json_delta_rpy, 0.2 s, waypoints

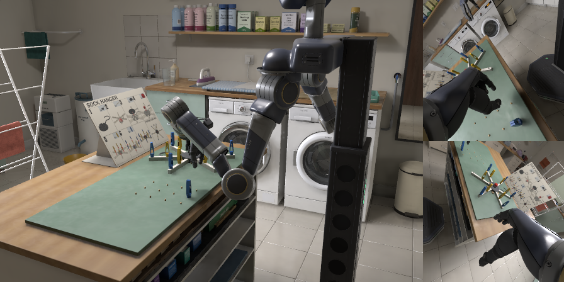R 270 -398 174, 0 0 -100, 70 71 0, 96, tips 15 -12 123, 21 106 124, 4 106 125, -13 107 122, -28 104 102. L 360 199 120, 0 0 -100, 0 100 0, 13, tips 15 -27 124, 15 -67 126, 6 -43 74, -10 -40 66, -22 -39 60. Base. Camera -253 1352 603, 42 -86 -30, -90 -43 -1

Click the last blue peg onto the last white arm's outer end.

{"right": {"position": {"x": -0.3, "y": -0.5, "z": -0.1}}, "left": {"position": {"x": -0.2, "y": -0.5, "z": 0.2}, "rotation": {"roll": 0.0, "pitch": -0.1, "yaw": 0.0}, "thumb": {"thumb_x": 0.0, "thumb_y": -0.3, "thumb_z": 0.0}, "index": {"index_x": -0.1, "index_y": 0.4, "index_z": -0.1}, "middle": {"middle_x": 0.1, "middle_y": -0.3, "middle_z": -0.2}, "ring": {"ring_x": 0.0, "ring_y": 0.0, "ring_z": -0.1}, "little": {"little_x": 0.3, "little_y": -0.1, "little_z": -0.4}}, "base": {"forward": 1.0, "left": 45.7, "turn_left": -0.1}}
